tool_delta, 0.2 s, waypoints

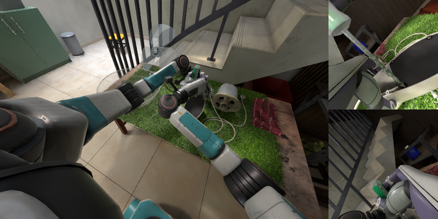R 144 269 435, 17 0 99, 97 -17 -17, 12, tips 15 33 121, 21 61 122, 4 59 121, -13 60 119, -27 59 108. L 211 450 486, 24 97 8, -89 18 42, 71, tips 15 -6 122, 20 -96 121, 3 -88 123, -12 -87 120, -28 -88 105. Camera 544, 0 77 64, 100 0 0

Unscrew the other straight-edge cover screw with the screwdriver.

R495501502517500497488t499524489i500484495m500495498r501494498 L500500501500500500485t502486499i500505501m501507499r500501500l500500500
